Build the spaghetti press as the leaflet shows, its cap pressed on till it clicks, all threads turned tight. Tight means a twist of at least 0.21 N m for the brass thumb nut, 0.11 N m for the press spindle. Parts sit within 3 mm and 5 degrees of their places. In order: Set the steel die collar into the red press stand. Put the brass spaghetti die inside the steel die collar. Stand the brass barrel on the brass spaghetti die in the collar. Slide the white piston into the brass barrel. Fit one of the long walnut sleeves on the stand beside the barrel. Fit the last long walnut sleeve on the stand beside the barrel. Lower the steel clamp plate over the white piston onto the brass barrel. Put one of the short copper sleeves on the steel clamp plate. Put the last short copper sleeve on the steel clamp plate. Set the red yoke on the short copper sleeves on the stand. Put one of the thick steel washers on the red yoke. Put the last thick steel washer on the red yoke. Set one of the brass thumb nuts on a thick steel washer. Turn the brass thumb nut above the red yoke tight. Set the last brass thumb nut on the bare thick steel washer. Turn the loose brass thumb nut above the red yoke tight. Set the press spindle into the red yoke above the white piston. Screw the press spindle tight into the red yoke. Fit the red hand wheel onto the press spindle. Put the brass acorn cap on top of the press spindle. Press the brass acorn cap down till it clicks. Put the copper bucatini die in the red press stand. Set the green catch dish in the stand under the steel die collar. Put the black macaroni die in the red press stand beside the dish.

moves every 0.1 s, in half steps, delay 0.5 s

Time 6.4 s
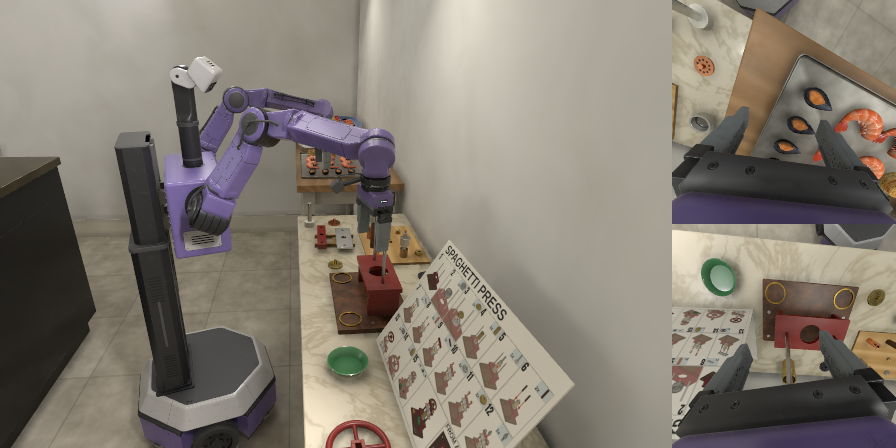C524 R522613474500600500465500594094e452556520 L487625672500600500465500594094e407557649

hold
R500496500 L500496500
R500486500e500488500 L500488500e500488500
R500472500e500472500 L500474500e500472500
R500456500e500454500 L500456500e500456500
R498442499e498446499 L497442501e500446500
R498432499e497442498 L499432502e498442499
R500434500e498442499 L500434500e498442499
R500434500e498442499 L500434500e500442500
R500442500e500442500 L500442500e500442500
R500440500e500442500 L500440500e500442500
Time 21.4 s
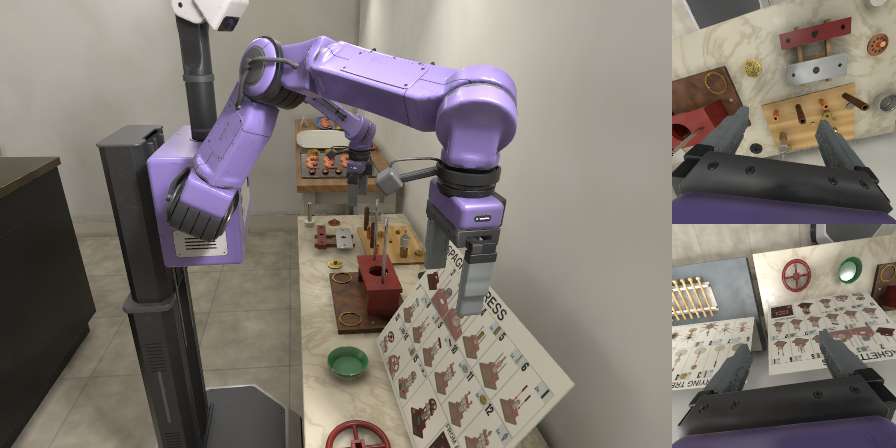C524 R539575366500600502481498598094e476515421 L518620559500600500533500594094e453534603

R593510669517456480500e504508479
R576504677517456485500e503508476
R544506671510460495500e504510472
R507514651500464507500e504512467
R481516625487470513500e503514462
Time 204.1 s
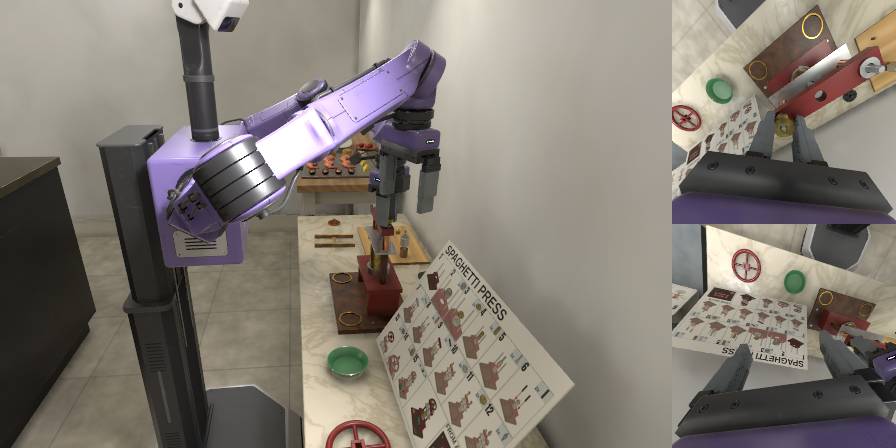C524 R531568425500600500449500586094e470542374 L530602478500600500579500561027e488544549

L498500496499648502500
L498500496499648502500e514562500
L497500498500650500500
L497500498500650500500e511560493
L497500498500650500500
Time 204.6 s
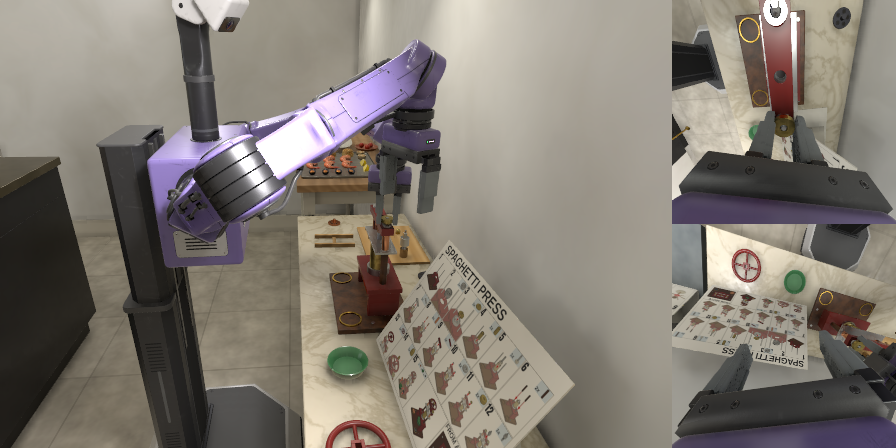C524 R531569425500600500449500586094e470542375 L531602478500600500590500456027e492554552

L497500498500648500500e508560484
L497500498500648500500
L496500500500648500500e504540486
L496500500500650500500e502528489
L497500501500646500500e501512494
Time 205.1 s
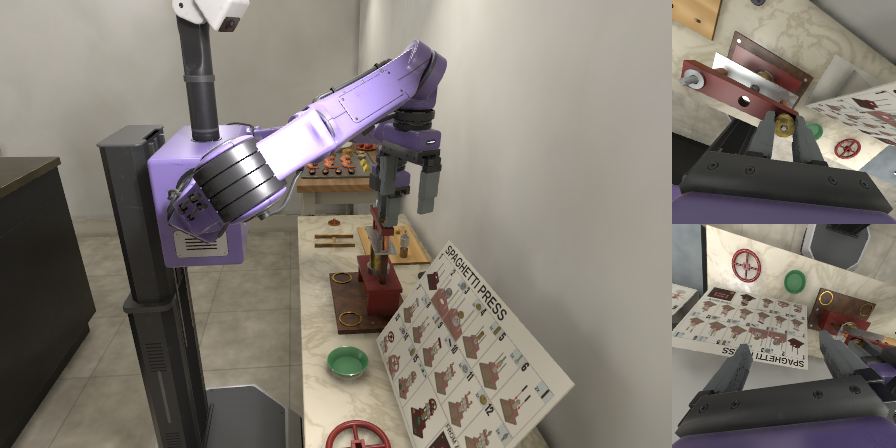C524 R531569425500600500449500586094e470542374 L531602478500600500520500402027e494566551

L497500501500628500500e500504500
L497500501500600500500
L497500501500564500500
hold
hold
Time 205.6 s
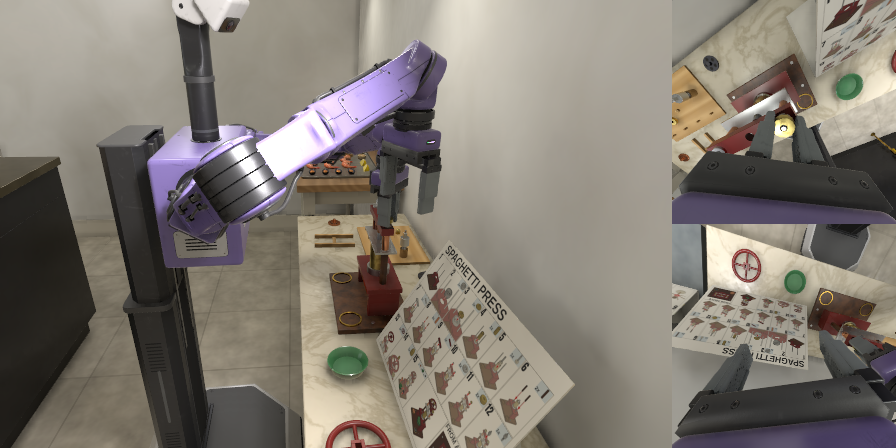C524 R531569425500600500449500586094e470542375 L531602477500600500428500430027e495574549

hold
hold
L497500501500456500511
L497500501500410500500
L497500501500372500500
